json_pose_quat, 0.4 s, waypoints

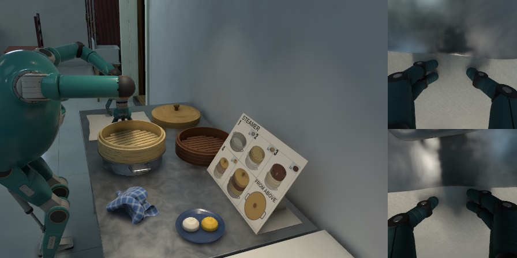R 427 -13 20, 0 0 -100, -100 6 0, 46, tips 0 -32 145, 12 31 147, -12 31 147. L 438 283 17, 0 0 -100, 100 -5 0, 46, tips 0 32 145, 12 -31 147, -12 -31 147. Base. Camera 187 -1546 764, 35 84 -42, 93 -36 6
{"right": {"position": [0.427, -0.013, 0.020], "rotation": [0.002, -0.684, 0.730, -0.001], "gripper": 0.046, "thumb": [0.000, -0.032, 0.145], "index": [0.012, 0.031, 0.147], "middle": [-0.012, 0.031, 0.147]}, "left": {"position": [0.438, 0.283, 0.017], "rotation": [0.002, -0.726, -0.688, 0.001], "gripper": 0.046, "thumb": [0.000, 0.032, 0.145], "index": [0.012, -0.031, 0.147], "middle": [-0.012, -0.031, 0.147]}, "base": [0.000, 0.000, 0.000]}

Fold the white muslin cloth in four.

{"right": {"position": [0.427, -0.013, 0.016], "rotation": [0.003, -0.684, 0.730, -0.001], "thumb": [0.000, -0.032, 0.146]}, "left": {"position": [0.438, 0.283, 0.014], "gripper": 0.047}}
